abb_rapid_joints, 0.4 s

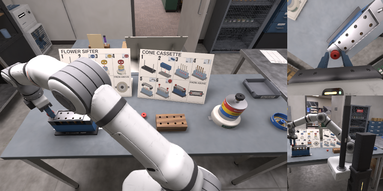R joints -57 45 68 0 67 -79, 417 560 147, 0 0 -100, -69 -72 0, 39. Torso joints 553. Base. Camera 3 145 684, 68 -4 -73, -6 -100 0
MoveAbsJ [-57.5,45.0,68.0,-0.1,67.2,-78.9], vmax, fine, tool0;
g_MoveTo 39.4;
Set_torso [553.3];
Set_base [0.0,0.0,0.0];

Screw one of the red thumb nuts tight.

MoveAbsJ [-57.5,45.0,67.9,-0.1,67.1,-128.0], vmax, fine, tool0;
